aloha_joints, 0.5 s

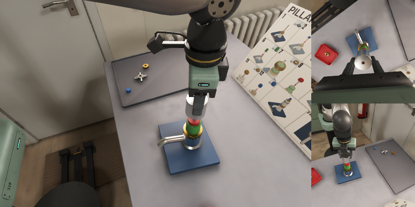R joints -5 43 -19 65 13 74 12, 674 -58 214, 0 0 -100, 43 90 0, 48. Torso joints 482. Base. Camera 527 -292 530, 13 63 -76, 95 -31 -9
[-0.088, 0.756, -0.332, 1.140, 0.234, 1.285, 0.214, 0.43, 0.482, 0.000, 0.000, 0.000]

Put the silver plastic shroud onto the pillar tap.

[-0.090, 0.772, -0.327, 1.175, 0.237, 1.232, 0.212, 0.34, 0.482, 0.000, 0.000, 0.000]
